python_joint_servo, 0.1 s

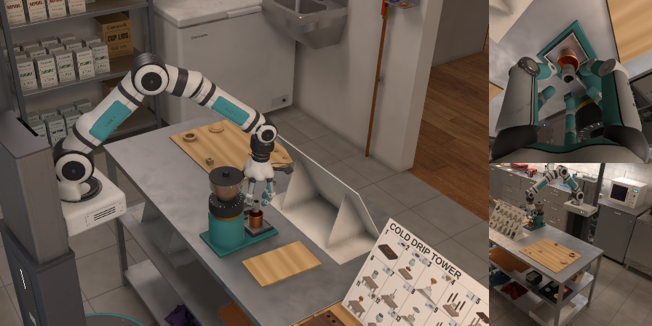R joints 27 37 91 -3 58 161, 555 -260 916, -12 1 -99, -99 10 12, 59, tips 0 -38 146, 35 -12 146, 22 30 146, -22 30 146, -35 -12 146. Torso joints 662. Base. Camera -558 -1546 2146, 54 65 -54, 77 -63 1
arm.servo_j([0.466, 0.650, 1.590, -0.050, 1.014, 2.806])
arm.gripper.move(0.059)
arm.move_thumb(0.000, -0.038, 0.146)
arm.move_index(0.035, -0.012, 0.146)
arm.move_middle(0.022, 0.030, 0.146)
arm.move_ring(-0.022, 0.030, 0.146)
arm.move_little(-0.035, -0.012, 0.146)
torso.move(0.662)
base.move(0.000, 0.000, 0.000)

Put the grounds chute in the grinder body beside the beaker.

arm.servo_j([0.464, 0.632, 1.563, -0.039, 1.039, 2.801])
arm.gripper.move(0.079)
arm.move_thumb(0.000, -0.049, 0.146)
arm.move_index(0.046, -0.015, 0.146)
arm.move_middle(0.029, 0.040, 0.146)
arm.move_ring(-0.029, 0.040, 0.146)
arm.move_little(-0.046, -0.015, 0.146)
